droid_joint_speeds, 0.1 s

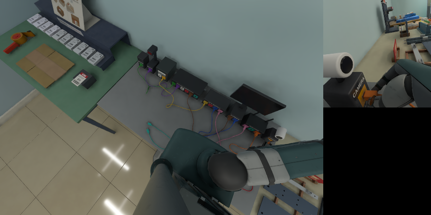R joints 49 74 115 -68 69, 427 -371 42, 80 -7 -60, -13 -99 -6, 1, tips 12 36 124, 16 59 126, 7 45 63. Torso joints 778. Base. Head 31 69. Camera -13 202 903, 31 19 -93, 52 -85 0

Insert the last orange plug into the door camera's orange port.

[-0.02, 0.00, -0.05, 0.05, 0.01, 1.00, 0.000, 0.000, 0.000, 0.000, 0.000, 0.000, 0.000, 0.000, 0.000, 0.000, 0.000, 0.000, 0.00, 0.00, 0.00]
